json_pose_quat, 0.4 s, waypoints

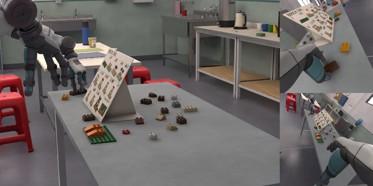R 385 -539 294, 1 0 -100, 66 75 0, 119, tips 21 -14 152, 30 130 154, 6 130 155. L 639 610 29, 0 1 -100, -47 88 1, 20, tips 22 -30 153, 22 -87 155, 9 -54 92. Base. Camera 297 -1836 554, 26 94 -22, 96 -28 -2
{"right": {"position": [0.385, -0.539, 0.294], "rotation": [0.003, 0.355, 0.935, 0.001], "gripper": 0.119, "thumb": [0.021, -0.014, 0.152], "index": [0.030, 0.130, 0.154], "middle": [0.006, 0.130, 0.155]}, "left": {"position": [0.639, 0.610, 0.029], "rotation": [0.001, -0.244, 0.970, 0.004], "gripper": 0.020, "thumb": [0.022, -0.030, 0.153], "index": [0.022, -0.087, 0.155], "middle": [0.009, -0.054, 0.092]}, "base": [0.000, 0.000, 0.000]}

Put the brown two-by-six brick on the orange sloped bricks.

{"left": {"position": [0.639, 0.610, 0.025], "rotation": [0.000, -0.244, 0.970, 0.004], "gripper": 0.000, "thumb": [0.023, -0.043, 0.151], "index": [0.024, -0.075, 0.152], "middle": [0.008, -0.055, 0.091]}}
